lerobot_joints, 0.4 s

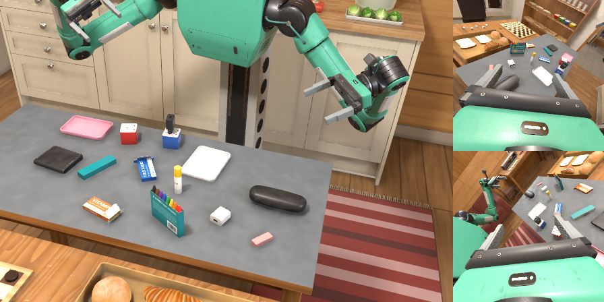R joints 36 47 0 124 -69 83 5, 468 -219 348, 17 90 -40, 84 -35 -42, 110. L joints -2 44 46 118 -76 86 -27, 454 460 269, 64 -68 -34, -69 -71 12, 110. Torso joints 571. Base. Camera 1504 698 854, -74 -35 -58, -45 89 4
{"right_j1.pos": 35.8, "right_j2.pos": 46.8, "right_j3.pos": 0.1, "right_j4.pos": 123.6, "right_j5.pos": -69.0, "right_j6.pos": 83.0, "right_j7.pos": 5.3, "right_grip.pos": 100, "left_j1.pos": -2.3, "left_j2.pos": 43.6, "left_j3.pos": 45.9, "left_j4.pos": 118.0, "left_j5.pos": -76.1, "left_j6.pos": 86.2, "left_j7.pos": -27.2, "left_grip.pos": 100, "t1.pos": 571.0, "forward.pos": 0.0, "left.pos": 0.0, "turn_left.pos": 0.0}

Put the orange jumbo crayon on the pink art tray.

{"right_j1.pos": 36.9, "right_j2.pos": 46.8, "right_j3.pos": -0.8, "right_j4.pos": 125.4, "right_j5.pos": -69.8, "right_j6.pos": 82.4, "right_j7.pos": 7.3, "right_grip.pos": 100, "left_j1.pos": -3.0, "left_j2.pos": 42.9, "left_j3.pos": 47.8, "left_j4.pos": 117.2, "left_j5.pos": -75.1, "left_j6.pos": 87.3, "left_j7.pos": -28.5, "left_grip.pos": 100, "t1.pos": 571.1, "forward.pos": 14.9, "left.pos": 107.5, "turn_left.pos": -3.3}
